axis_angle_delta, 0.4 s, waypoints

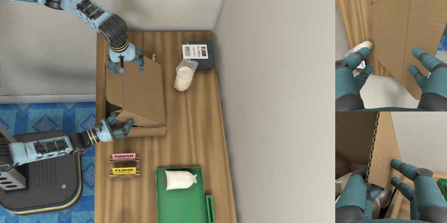R 507 -68 159, 96 28 9, 28 -96 2, 0, tips 19 -8 131, 19 6 130, -19 6 130, -19 -8 131. L 519 56 357, 19 -2 -98, -98 8 -19, 70, tips 18 43 131, 19 -43 131, -19 -43 131, -19 43 131. Base. Camera 457 -600 1465, 14 39 -91, 98 -15 9

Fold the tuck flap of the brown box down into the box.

right position: 0.2 0.1 -0.1; rotation: -0.18 -0.59 0.79 0.3; thumb: 0.0 1.3 -0.7; index: 0.0 -1.1 -0.5; middle: 0.0 -1.1 -0.4; ring: 0.0 1.8 -1.0
left position: -1.2 0.1 -1.4; rotation: -0.91 -0.42 0.00 0.1; gripper: 7.0; thumb: 0.0 0.0 0.0; index: 0.0 0.0 0.0; middle: 0.0 0.0 0.0; ring: 0.0 0.0 0.0
base: 0.0 0.0 0.0
